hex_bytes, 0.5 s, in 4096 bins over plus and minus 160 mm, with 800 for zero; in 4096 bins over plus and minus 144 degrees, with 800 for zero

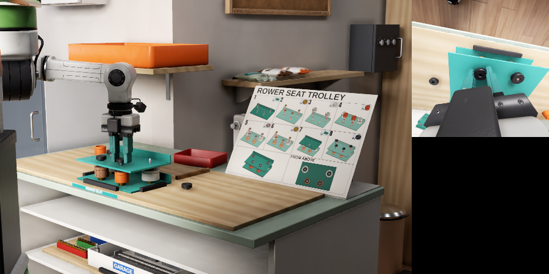R -233 355 1686, 0 100 0, -93 0 37, 28. Base. Camera 449, 0 17 98, 100 0 0

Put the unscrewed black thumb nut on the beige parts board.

7FC8017F3800801762D7B800800800
